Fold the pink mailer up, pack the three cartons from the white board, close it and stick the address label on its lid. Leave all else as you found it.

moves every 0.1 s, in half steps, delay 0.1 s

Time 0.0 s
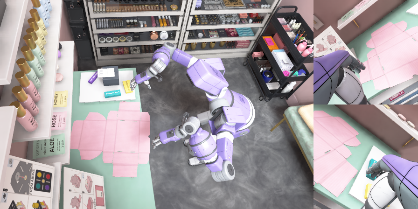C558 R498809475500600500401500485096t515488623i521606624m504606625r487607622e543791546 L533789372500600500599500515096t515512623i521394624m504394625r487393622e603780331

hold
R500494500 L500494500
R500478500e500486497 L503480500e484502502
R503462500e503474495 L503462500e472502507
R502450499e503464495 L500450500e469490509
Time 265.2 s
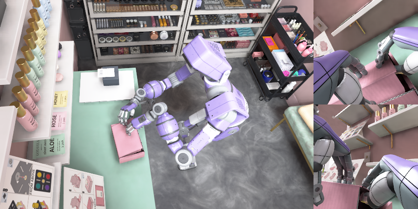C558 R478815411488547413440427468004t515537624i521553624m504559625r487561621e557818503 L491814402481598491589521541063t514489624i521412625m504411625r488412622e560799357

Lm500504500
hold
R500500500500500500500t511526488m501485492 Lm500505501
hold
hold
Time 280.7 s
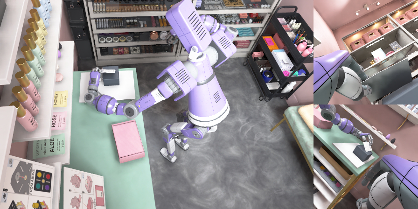C558 R551798573477597488414474457029t515525624i521569625m504569625r487569622e651770572 L428809506507541591497591459000t516458624i522448625m504448625r488453622e487802429

L517452502
L517450502
L516444500
L514442502
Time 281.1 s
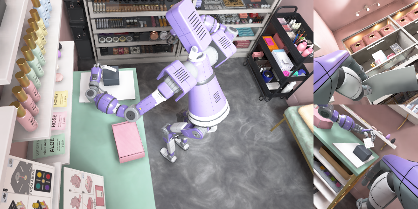C558 R551798573477597488414474457029t515525624i521569625m504569625r487569622e651770572 L432798507507541591497591459000t516458624i522448625m504448625r488453622e489801422

L511452501
L506476501
hold
hold
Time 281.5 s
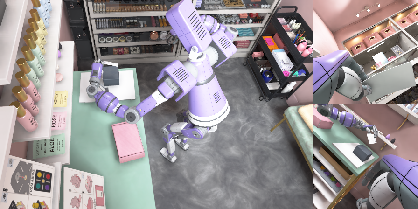C558 R551798573477597488414474457029t515525624i521569625m504569625r487569622e651770572 L434790507507541591497591459000t516458624i522448625m504448625r488453622e489800418

L500500500
B500500502
B500499506
B500498513
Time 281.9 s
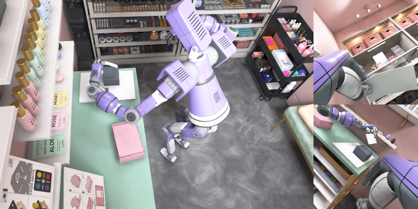C558 R551798572477597488414474456029t515525624i521569625m504569625r487569622e651770573 L433790506507541591497591459000t516458624i522448625m504448625r488453622e489800418

B501498521
B501497529
B501496536
B501495542
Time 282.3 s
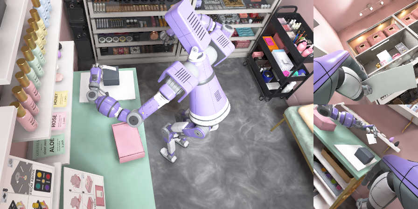C558 R544798570478597487417474450029t515525624i521569625m504569625r487569622e645770577 L431790496501541591500591459000t516458624i522448625m504448625r488453622e493800413

B501494549
B502494555
B502493561
B502493564
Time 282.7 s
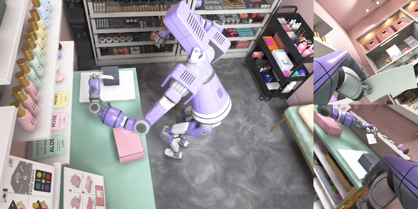C558 R529798564480597483426474438029t515525624i521569625m504569625r487569622e629770586 L430790473486541590506591460000t516458624i522448625m504448625r488453622e502800402

B502492569
B503492573
B503491577
B503491578
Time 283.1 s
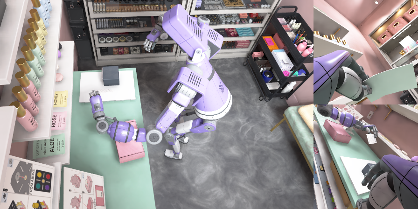C558 R510798553485597479441474423029t515525624i521569625m504569625r487569622e604771595 L433790442467541585515591462000t516458624i522448625m504448625r488453622e519800388

B502491581
B502491581
B503491583
Lt502483493m501507496 B503491584
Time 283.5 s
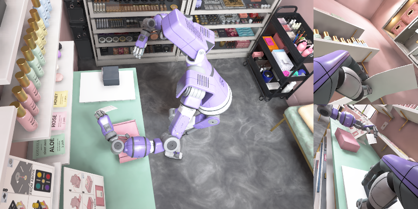C558 R493798534490597476462474411029t515525624i521569625m504569625r487569622e573771599 L445790408447541575524591467000t516458624i522448625m504448625r488453622e541800377

B503491581
B503491581
B503491577
B502491574
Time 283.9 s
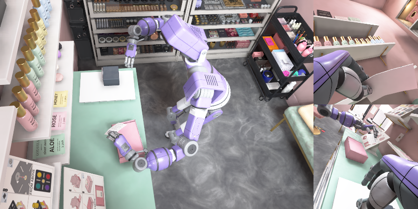C558 R480798512496597475485474405029t515525624i521569625m504569625r487569622e541771594 L465790378430541559531591474000t516458624i522448625m505448625r488453622e566800372

B502492571
B502493567
B502493561
B502493556
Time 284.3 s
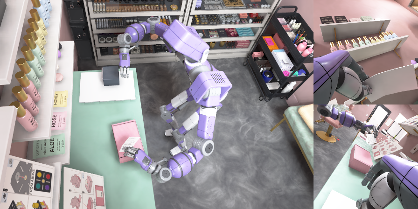C558 R474798491502597474506474404029t515525624i521569625m504569625r487569622e516771584 L488790357419541543536591481000t516458624i522448625m505448625r488453622e588800373

L498500501 B502494550
B501495546
B501496538
B501497531
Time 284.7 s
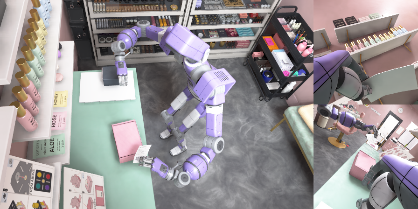C558 R472798476506597475520474405029t515525624i521569625m504569625r487569622e499770574 L505790345414541530538591487000t516458624i522448625m505448625r488453622e604800376

B501497524
B500498516
B500499509
hold
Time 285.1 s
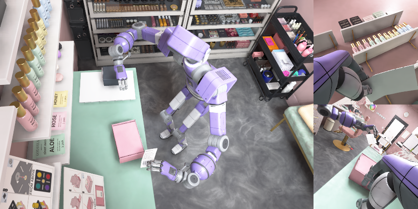C558 R472798469507597475526474407029t515525624i521569625m504569625r487569622e491770568 L514790341412541525539591489000t516458624i522448625m505448625r488453622e611800379

hold
hold
hold
hold
